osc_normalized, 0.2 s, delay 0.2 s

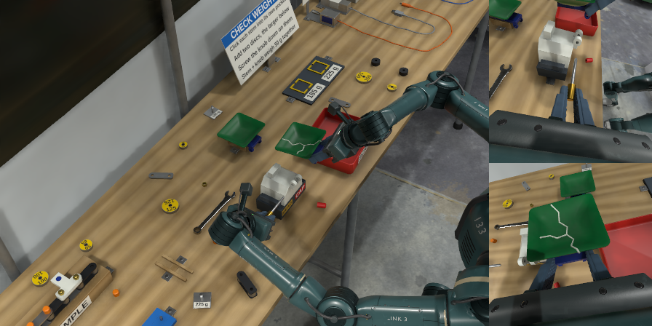R 558 -124 138, 68 -4 -73, -6 -100 0, 49. L 603 109 106, -12 -76 -64, -99 15 0, 12. Base. Camera 148 1003 1395, 33 -59 -73, -90 -44 -6

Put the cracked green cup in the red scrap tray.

[-0.065, -0.262, -0.068, 0.003, 0.052, 0.064, 0.29, 0.000, 0.000, 0.000, 0.000, 0.000, 0.000, 1.00, 0.000, 0.000, 0.000]
